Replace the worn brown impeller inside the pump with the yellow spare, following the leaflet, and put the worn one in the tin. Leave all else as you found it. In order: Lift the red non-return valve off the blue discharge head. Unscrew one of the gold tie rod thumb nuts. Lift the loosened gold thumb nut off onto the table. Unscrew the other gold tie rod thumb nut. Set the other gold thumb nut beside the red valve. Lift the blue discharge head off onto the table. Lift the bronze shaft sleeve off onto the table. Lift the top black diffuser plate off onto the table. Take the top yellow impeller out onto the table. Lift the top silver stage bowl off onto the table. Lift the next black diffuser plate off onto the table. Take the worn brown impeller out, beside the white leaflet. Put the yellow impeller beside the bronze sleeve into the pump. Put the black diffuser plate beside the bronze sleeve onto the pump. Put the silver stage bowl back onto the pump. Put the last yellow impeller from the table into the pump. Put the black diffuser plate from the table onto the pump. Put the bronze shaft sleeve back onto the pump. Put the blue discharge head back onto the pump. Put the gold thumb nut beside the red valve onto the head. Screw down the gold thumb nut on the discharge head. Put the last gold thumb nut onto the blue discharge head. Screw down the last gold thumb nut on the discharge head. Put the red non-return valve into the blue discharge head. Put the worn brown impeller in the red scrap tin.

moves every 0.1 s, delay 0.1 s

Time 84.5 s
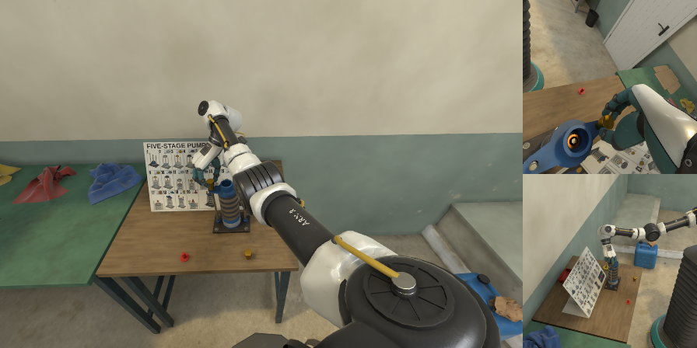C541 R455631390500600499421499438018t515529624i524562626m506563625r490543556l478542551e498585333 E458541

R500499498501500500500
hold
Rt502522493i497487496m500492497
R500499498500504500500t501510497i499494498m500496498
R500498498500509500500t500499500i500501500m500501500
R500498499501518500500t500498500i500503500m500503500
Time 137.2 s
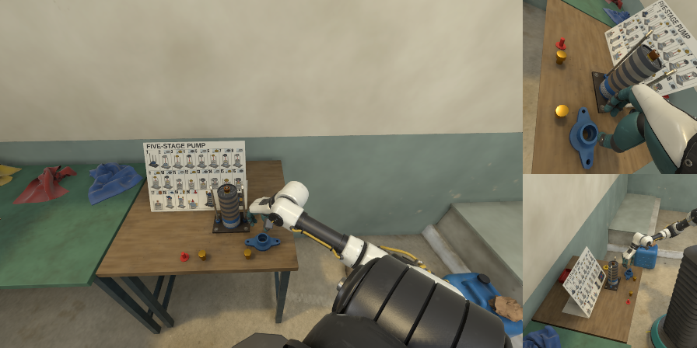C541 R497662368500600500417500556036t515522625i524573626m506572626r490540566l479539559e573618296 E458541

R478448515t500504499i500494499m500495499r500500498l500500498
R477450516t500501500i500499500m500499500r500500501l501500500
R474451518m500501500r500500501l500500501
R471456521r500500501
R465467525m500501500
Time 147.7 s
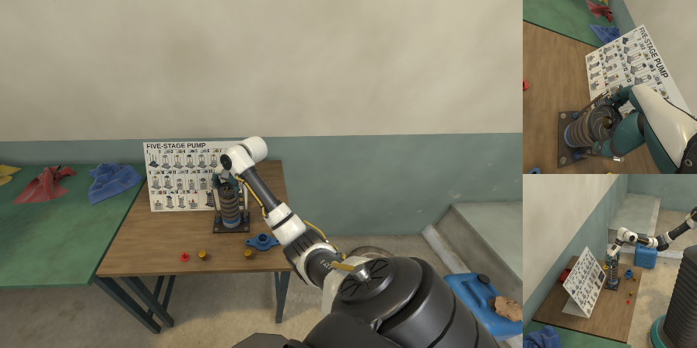C541 R469640390500600500416500554066t515506625i524586626m506586625r490541563l479539557e526621314 E458541

R489465482r500500497l501501498
R480478468r500500497l500500498
R472499460
R469517461r500501497l500500498
R470531468500501500500
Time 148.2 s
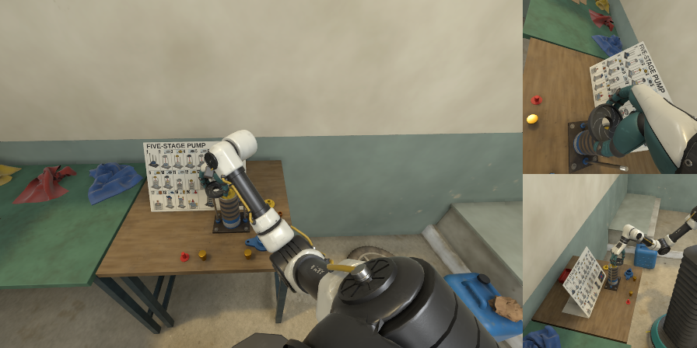C541 R460631378500600500416500554066t515506625i524586626m506586625r490540559l479540554e518623311 E458541

R472540478
R475545486r499501499l500501499
R477548491
R479549495
R479550496r500501499l500501499
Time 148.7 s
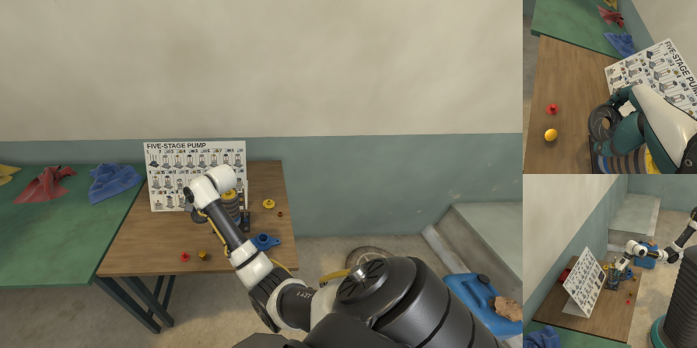C541 R447653370500600500417500555065t515506625i524586626m506586625r490542557l478541552e507630295 E458541

R480550498
R480549498
R483548499501501500500
R486544498
R492535499
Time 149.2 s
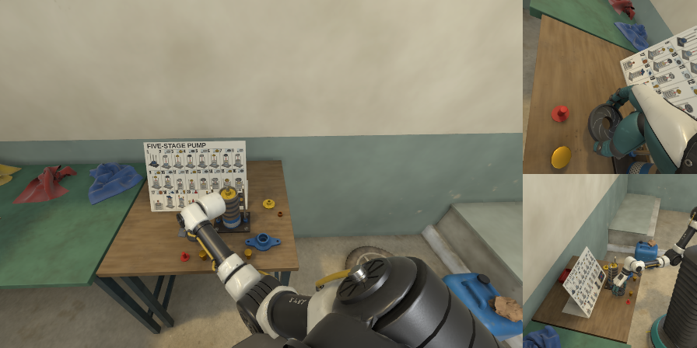C541 R437681369501600499417501556065t515506625i524586626m506586625r490543556l478542551e500630290 E458541

R496523499
R499511499
R500504499
hold
hold
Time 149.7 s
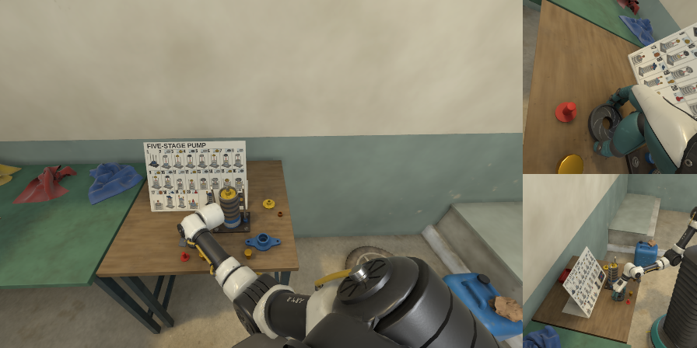C541 R436688369500600500417500556065t515505625i524586626m506586625r490543556l478542551e499629291 E458541

Rt501507500i499498500m500496500
Rt500502500i500499500m500499500
Rt500499500i500501500m500501500
Rt500497500i500503500m500503500
Rt500495500i500505500m500505500
Rt500491500i500510500m500511500r500500503l501498502
Rt500495500i500510500m500512500r500499504l500499503
Ri500505500m500511500r500498507l501498506
R499498499r500499504l500499504
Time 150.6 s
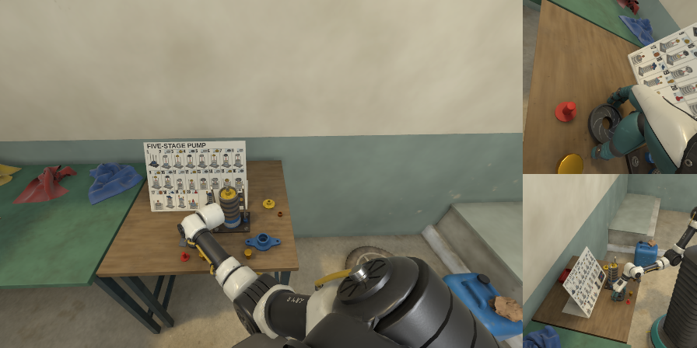C541 R436688369500600500417500556085t515496625i524596626m506596625r490542558l478541553e499629291 E458541

R499493499i500498500r500500504
R500487499m500501500r500500502l500500502
R500483499m500496500r500500502
R500484498r500500502
R500489498m500496501l500500501
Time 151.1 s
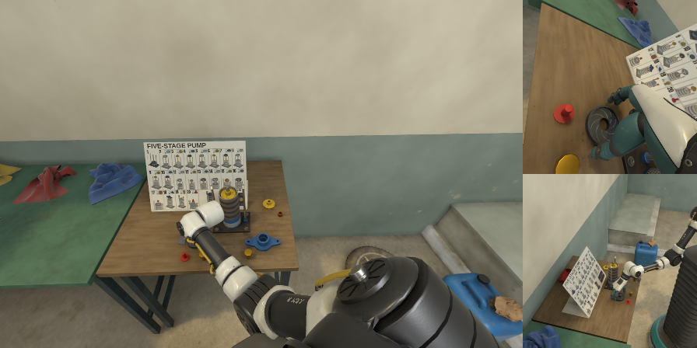C541 R436685369500600500417500556086t515497625i524596626m506601625r490541564l478540558e500629291 E458541

Rr500499501
R500498499m500499500r500499501l501500501
hold
hold
hold
R500488499t500505500i500495500m500494500
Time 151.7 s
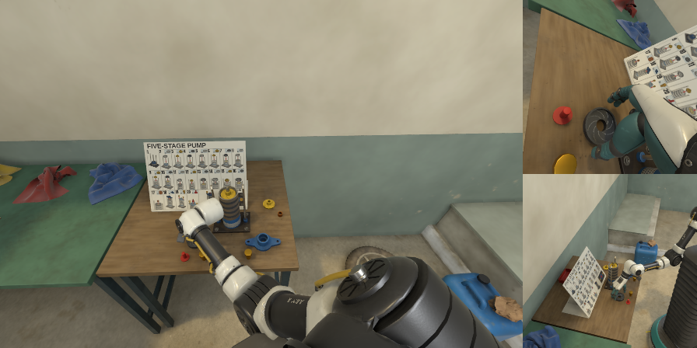C541 R436682369500600500417500556084t515497625i524596626m506597625r490540566l479540559e499629290 E458541

R500477499t500511500i500489500m500488500
R501462499500501500500t500511500i500489500m500488500
R502452499t500510500i500490500m500488500
R504445501500501500500t500510500i500489500m500488500
R506444502500502500500t500510500i500489500m500488500
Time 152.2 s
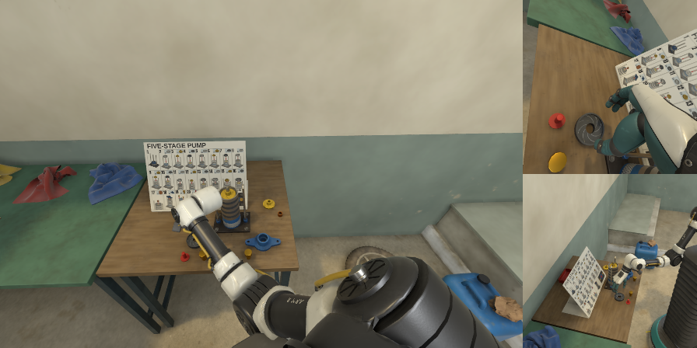C541 R437667369500600500418500557057t515510625i524582626m506581625r490540566l479540559e499629290 E458541

R511444503t500509500i500489500m500495500
R514445505t500509500i500494500m500495500
R521448508500501500500t500501499i500497499r500500499
R527452510t500504499i500496499m500494499r500500497l500500498
R534458513500501500500t500501500i500499500m500499500r499500500l500499500
